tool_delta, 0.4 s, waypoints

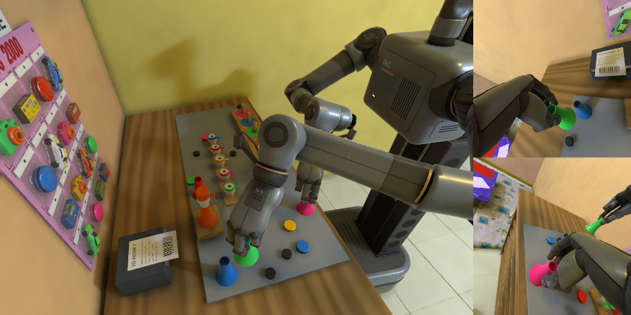R 193 548 475, 0 100 0, -36 0 -93, 34, tips 17 22 123, 26 72 125, 6 73 124, -13 40 66. L 3 455 278, -1 100 0, 51 0 86, 17, tips 17 -29 124, 25 -63 125, 6 -63 125, -14 -43 56. Base. Camera 626, -2 65 76, 100 3 0

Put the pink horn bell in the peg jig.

R500500501500500500489t500503500i500497500m500497500r500500500 L500500500500500500485t501488497i500506498m500506498r500500500 B500500500
